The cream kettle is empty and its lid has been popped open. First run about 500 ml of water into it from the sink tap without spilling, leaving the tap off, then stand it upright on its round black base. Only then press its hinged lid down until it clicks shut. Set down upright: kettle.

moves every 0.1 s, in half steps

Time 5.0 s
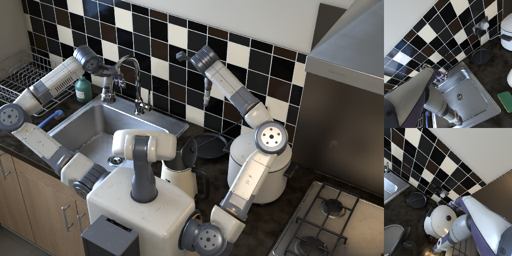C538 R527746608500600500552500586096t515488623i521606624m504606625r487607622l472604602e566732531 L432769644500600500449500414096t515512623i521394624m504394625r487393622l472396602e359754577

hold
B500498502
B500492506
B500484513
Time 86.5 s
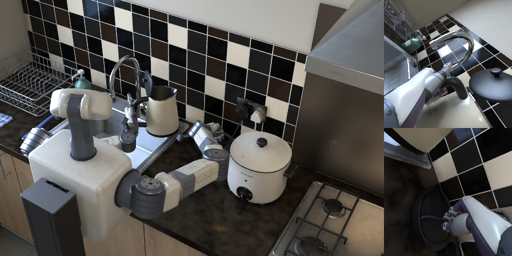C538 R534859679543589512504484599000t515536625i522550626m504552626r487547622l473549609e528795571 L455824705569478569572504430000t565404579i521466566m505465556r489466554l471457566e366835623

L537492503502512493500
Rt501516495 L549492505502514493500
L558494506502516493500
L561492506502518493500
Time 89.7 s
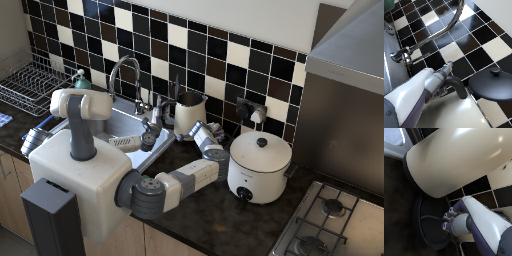C538 R534859679543589512504484599000t515536625i522550626m503551626r487547622l473549609e528795571 L487830707585476547549504413000t565404579i521466566m505465556r489466554l471457566e389832627

hold
L500494497
L500498497
R501496492 L499500496
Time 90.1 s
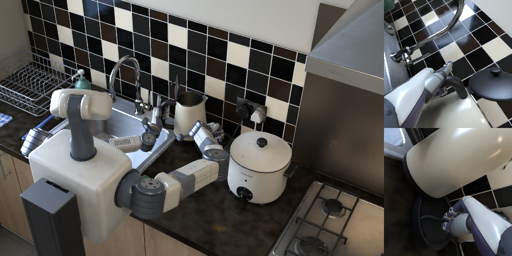C538 R534859679543589512504484599000t515536625i522550626m503551626r487547622l473549609e528795571 L487830708585476547550504413000t565404579i521466566m505465556r489466554l471457566e389832627

R501496486 L499502496
R503496482
R503496482
R503498482i498491497
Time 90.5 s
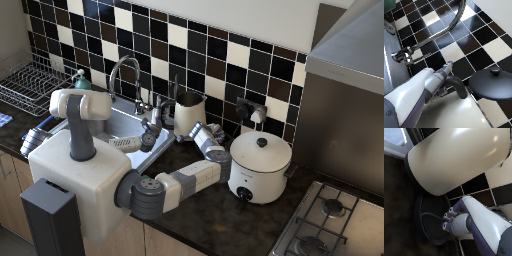C538 R535858676543589513504484599000t515536625i522550626m503551626r487547622l473549609e531795569 L487831707585476547550504413000t565404579i522465566m505465556r489466554l471457566e389832627

R501498483
R501498483
R503498482
R503498482
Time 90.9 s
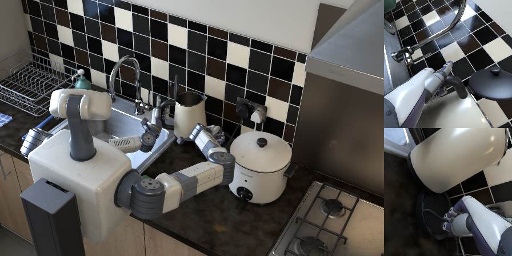C538 R535858674544589513504484599000t515536626i521550625m503551626r487547622l473549609e534795566 L487831707585476547549503413000t565404579i522465566m505465556r489466554l471457566e389832627

R503498482
R503498482
R500498482
R500498482
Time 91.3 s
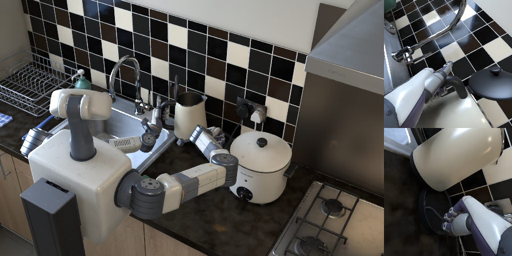C538 R535858671544589513504484599000t515536626i521550625m503551626r487547622l473549609e536794564 L487831707585475547549503413000t565404579i522465566m505465556r489466554l471457566e389832627

R500500482
R499500480 Lr499499497
R496502480
R496502480
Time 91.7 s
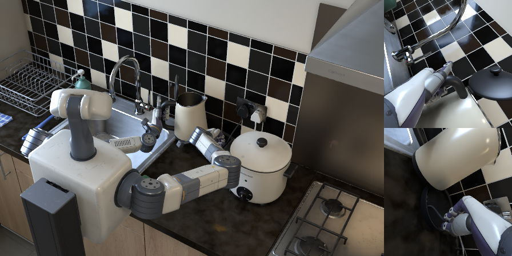C538 R535858668544589513504484599000t514536625i521550625m503552626r487547622l473549609e538794562 L487831707585475547549503413000t565404579i522465565m505465556r488466553l471457566e389832627

R496502480
hold
R495504488
hold
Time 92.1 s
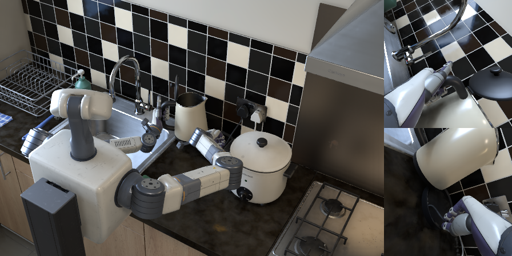C538 R535858666544589513504484599000t514536625i521550625m503553626r487547622l473549609e539794560 L487831707585475547549503413000t565404579i522465565m505465556r488466553l471457566e389832627

hold
R496502493
R499500496
R499500498
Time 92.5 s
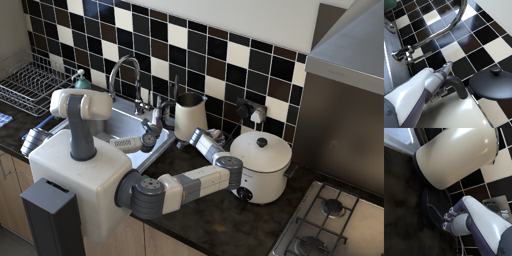C538 R535857667544589513503484599000t514536625i521550625m503553626r487547622l473549609e539794560 L487831707584475547549503413000t565404579i522465565m505465556r488466553l471457566e389832627

R499500498
Rt501510497i500497499m501499499r500505501l499504501
Rt501499499i500509501m501507500r500511501l499511501
Rt501492499i500515500m501513500r499520502l499518501
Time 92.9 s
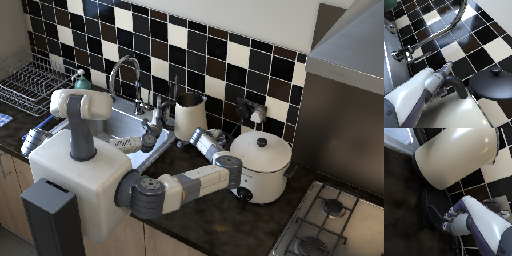C538 R535858667544589513504484599002t515536625i521552626m504555626r487552622l472554610e539794561 L487831707585475547549503413000t565404579i522465565m505465556r488466553l471457566e389832627

Rt500490499i500516499m500512499r500515500l500513500
Ri500515498m500509499r501508499l501505499
Rt500497500i500508497m500506500l501504499
Ri500503498m500503500
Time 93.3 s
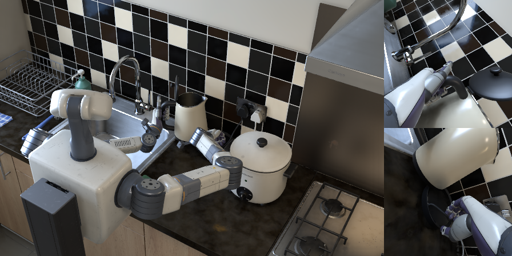C538 R535858667543589512504484599027t515527624i521571625m504569625r488566622l472566609e539794561 L487831707585475547549503413000t565404579i522465565m505465556r488466553l471457566e389832627

R497496500i500497500m500499500
R499484498i500496501m500497500
R499472498i500495501
R497464497i500496501
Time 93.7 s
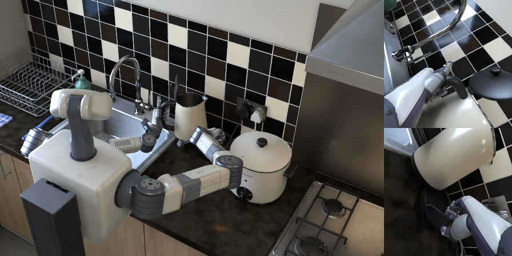C538 R535855667544589513504484599025t515527624i521568625m504567625r488566622l472569609e539793560 L487831707585475547549503413000t565404579i522465565m505465556r488466553l471457566e389832627

R493464495
R489458491i500499500
R485454489i500501500
R484456487
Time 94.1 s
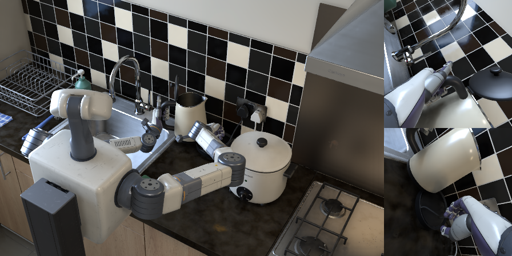C538 R533847665543589513504484599023t515527624i521565626m504567625r488566622l472569609e541789559 L487831707585475547549503413000t565404579i522465565m505465556r488466553l471457566e389832627

R487464490i500501500
R492480494
hold
R499498498
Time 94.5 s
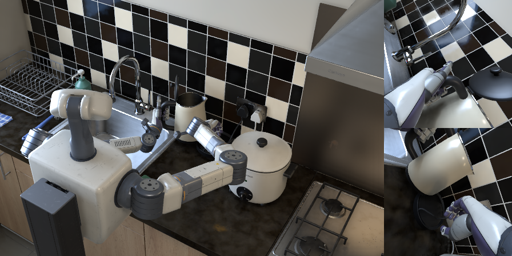C538 R532843664543589513504484599024t515527624i521566626m504567625r488566622l472569609e542786559 L487831707585475547550503413000t565404579i522465565m505465556r488466553l471457566e389832627

hold
hold
hold
hold
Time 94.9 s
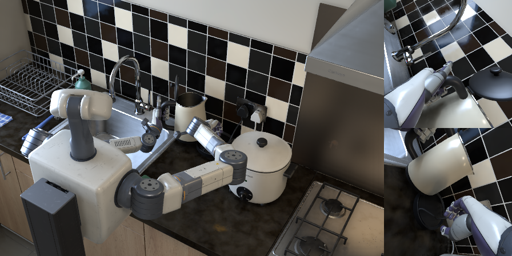C538 R532843664543589513504484599024t515527624i521566626m504567625r488566622l472569609e542786559 L487831707585475547549503413000t565404579i522465565m505465556r488466553l471457566e389832627

hold
hold
R493506495506500510500t500505500i500494500m500495500r500494500l500495500
R489512491513500518500
R488518486517500525500t500505500i500494500m500495500r500494500l500495500
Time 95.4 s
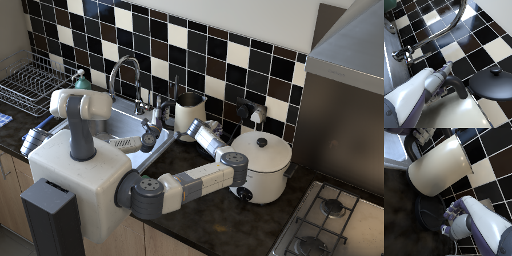C538 R530844664538591516505481598016t515531625i521562626m504563625r488562622l472565609e543788557 L487831707585475547549503413000t565404579i522465565m505465556r488466553l471457566e389832627

R484520485519500528500t500505500i500494500m500495500r500494500l500494500
R484522485520500530500t500505500i500494500m500495500r500494500l500494500
R483522486520500530500t500505500i500493500m500495500r500494500l500494500
R485522486520500530500t500505500i500493500m500495500r500494500l500494500
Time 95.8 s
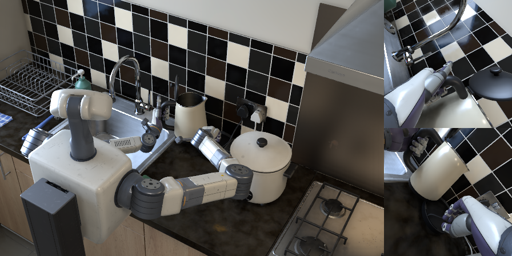C538 R527849662519594529510469595004t515537625i521555626m504557625r488555622l472558609e546795549 L487831707585475547549503413000t565404579i522465565m505465556r488466553l471457566e389832627

R485522486519498528500t500505500m500495500l500494500
R484522485519500528500t500505500m500495500
R483522486520500530500t500504499i499497499m500499500
R483524486519500531500t500509497i499495498m500498499e485576455
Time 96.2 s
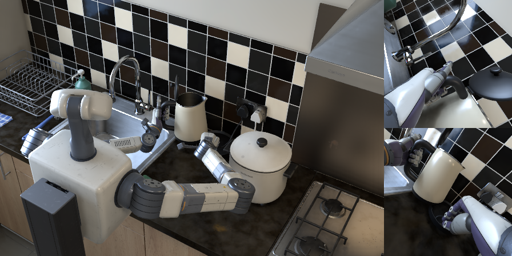C538 R523853660503592540516461590000t515540625i521552626m504552625r488551622l472553609e547804541 L487831707585475547549503413000t565404579i522465565m505465556r488466553l471457566e389832627

R483524486519498531500t500507497e470596450
R487528488519500528500t501504499i500497499m500499500e461596452
R491530489518500524500e460580460
R493530495512500516500t501504499e468556478
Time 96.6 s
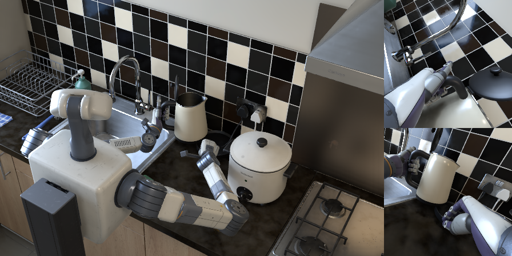C538 R519858658483584552525453584000t515542624i521552626m504551625r488551622l472552609e541822532 L487831707585475547549503413000t565404579i522465565m505465556r488466553l471457566e389832627

R497528500508500509500e477534491
R501526504e482520500
R502524506e483516504
R502520509e485514507
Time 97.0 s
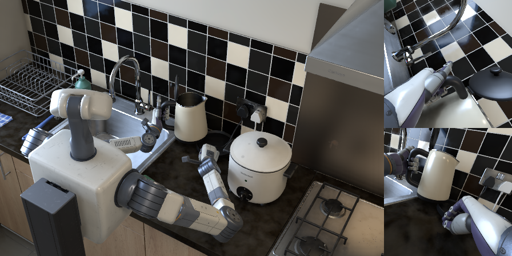C538 R519864659479581555527451583000t515542624i521552626m504551625r488551622l472552609e537827531 L487831707585475547549503413000t565404579i522465565m505465556r488466553l471457566e389832627

R505516509e488510510
R504510510e491506511
R504504510e492504509
hold
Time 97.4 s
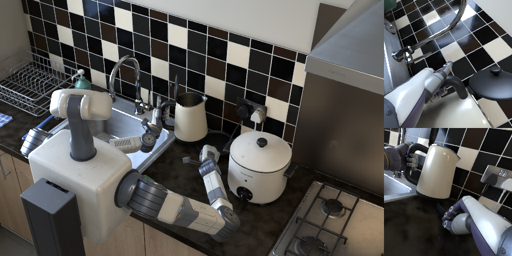C538 R520867661479581555527451583000t515542624i521552626m504551625r488551622l472552609e535828534 L487831707585475547549503413000t565404579i522465565m505465556r488466553l471457566e389832627

hold
hold
hold
hold
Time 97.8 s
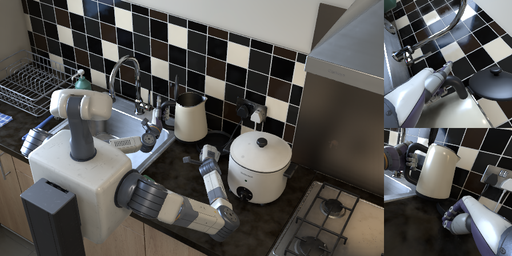C538 R520867661479581555527451583000t515542624i521552626m504551625r488551622l472552609e534828534 L487831707585475547549503413000t565404579i522465565m505465556r488466553l471457566e389832627

hold
hold
Rt500503499
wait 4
Rt501504499
hold
hold
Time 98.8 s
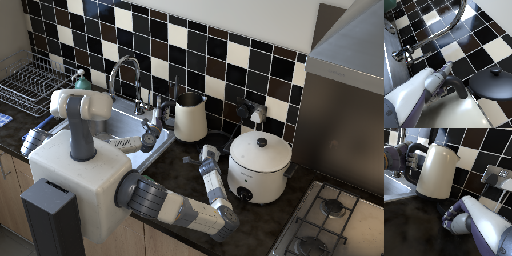C538 R520867661479581555527451583000t515542624i521552626m504551625r488551622l472552609e534829534 L487831707585475547549503413000t565404579i522465565m505465556r488466553l471457566e389832627

hold
hold
hold
hold
Rt501503499
hold
hold
hold
hold
hold
hold
hold
hold
hold
hold
hold
hold
hold
hold
hold
hold
hold
hold
hold
Rt501504499
hold
hold
Rt501503499
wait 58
R501498502 L505488496
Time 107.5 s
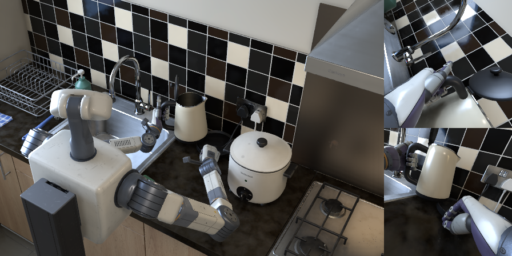C538 R520867661479581555527451583000t515542624i521552626m504551625r488551622l472552609e534828534 L487831707585475547549503413000t565404579i522465565m505465556r488466553l471457566e389832627

R501498504 L509482495503500500500
R502498506e494504505 L515478493
R503498503e493506504 L521476490504500499500l500500498
R501498502t501504499 L526478488
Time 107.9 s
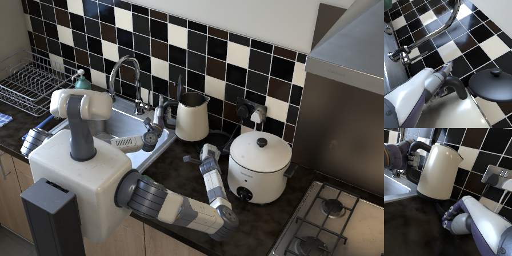C538 R521866663479581555527451583000t515542624i521552626m504550625r488551622l472552609e534829535 L490829706585477547549506413000t565404579i521466566m505465556r488466553l471457566e390832627

L532482485505498496500
L534488484
L534490484l500500498
L531490484500500494500
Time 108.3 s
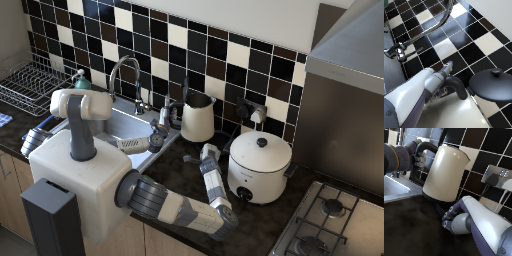C538 R521866663479581555527451583000t515542625i521552626m504550625r488551622l472552609e533829535 L497828703585476547550508414000t565404579i521466566m505465556r488466553l471457566e397832626

Rt500503498 L530490482
L527492482
L527492482499500496500
Rt501505499 L527492482e521492497
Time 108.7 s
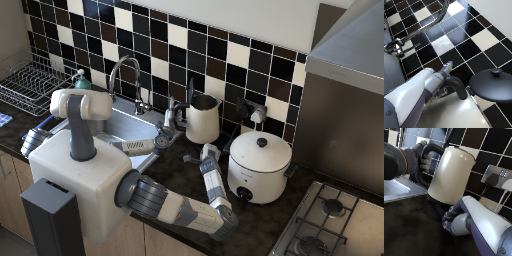C538 R521866663479581555527451583000t515541624i521551626m504550625r488551622l472552609e533829535 L503828700585476547550509414000t565404579i521466566m505465556r488466553l471457566e402831624

L525492483e521490497
L521492485500500494500
L515494487
Rt501504499
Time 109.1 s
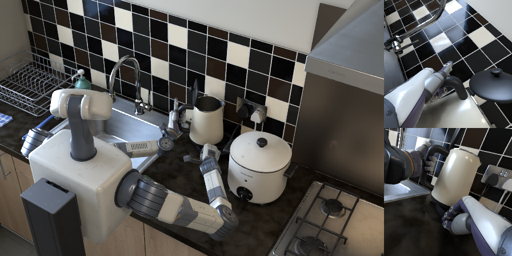C538 R521866663479581555527451583000t515542624i521551626m504550625r488551622l472552609e533829535 L507828698585476546550509414000t565404579i521466566m505465556r488466553l471458566e406830624

hold
L499492498
hold
hold
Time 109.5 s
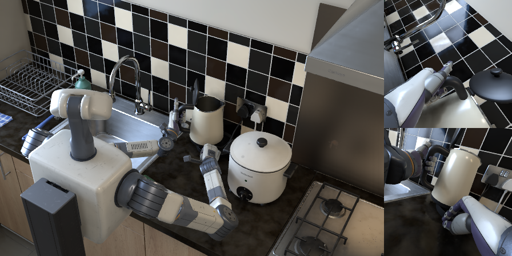C538 R521866663479581555527451583000t515542624i521551626m504550625r488551622l472552609e533829535 L507828698585476547550509414000t565404579i521466566m505465556r488466553l471458566e406830624

hold
hold
hold
hold
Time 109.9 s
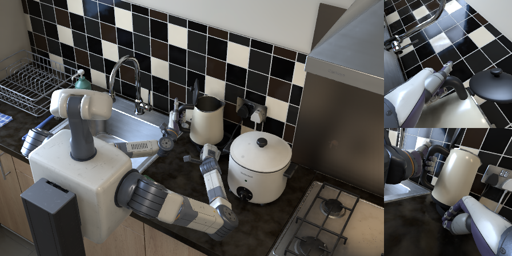C538 R521866663479581555527451583000t515542624i521551626m504550625r488551622l472552609e533829535 L507828698585476546550509414000t565404579i521466566m505465556r488466553l471458566e406830624

hold
Rt500503498
hold
Rm500501500
